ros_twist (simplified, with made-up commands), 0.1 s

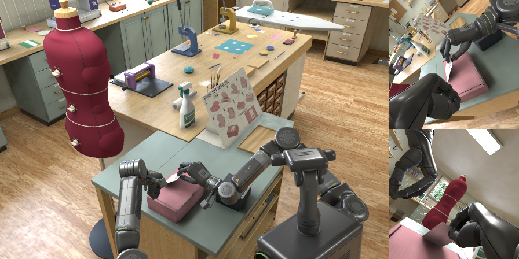R 589 132 984, 78 26 -57, 55 14 82, 0, tips 15 43 124, 21 54 125, 4 56 124, -13 50 121, -27 53 109. L 545 276 991, 1 9 -100, -52 85 7, 0, tips 15 -41 124, 21 -51 126, 4 -49 125, -13 -51 121, -27 -53 109. Base. Camera -288 622 1920, 69 -44 -58, -55 -83 -2

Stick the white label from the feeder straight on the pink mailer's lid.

right_twist: {linear: {x: -0.043, y: -0.017, z: -0.057}, angular: {x: 0.00, y: 0.00, z: 0.00}}
right_gripper: {position: 0.000}
right_thumb: {thumb_x: 0.000, thumb_y: 0.000, thumb_z: 0.000}
right_index: {index_x: 0.000, index_y: 0.000, index_z: 0.000}
right_middle: {middle_x: 0.000, middle_y: 0.000, middle_z: 0.000}
right_ring: {ring_x: 0.000, ring_y: 0.000, ring_z: 0.000}
right_little: {little_x: 0.000, little_y: 0.000, little_z: 0.000}
left_twist: {linear: {x: 0.100, y: -0.118, z: -0.046}, angular: {x: 0.00, y: 0.00, z: 0.00}}
left_gripper: {position: 0.000}
left_thumb: {thumb_x: 0.000, thumb_y: 0.000, thumb_z: 0.000}
left_index: {index_x: 0.000, index_y: 0.000, index_z: 0.000}
left_middle: {middle_x: 0.000, middle_y: 0.000, middle_z: 0.000}
left_ring: {ring_x: 0.000, ring_y: 0.000, ring_z: 0.000}
left_little: {little_x: 0.000, little_y: 0.000, little_z: 0.000}
cmd_vel: {linear: {x: 0.000, y: 0.000}, angular: {z: 0.00}}
